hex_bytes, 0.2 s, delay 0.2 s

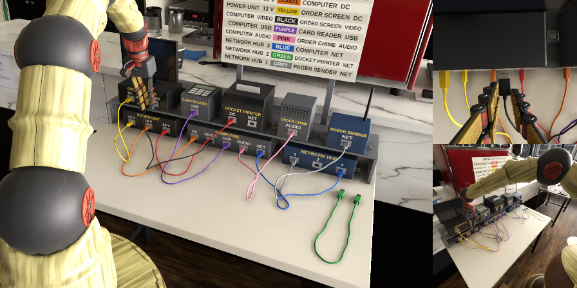R -223 537 1182, 7 98 17, 93 0 -37, 19. Base. Camera 682, 2 51 86, 100 -3 0

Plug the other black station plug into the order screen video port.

829803809800800800FFF800800800
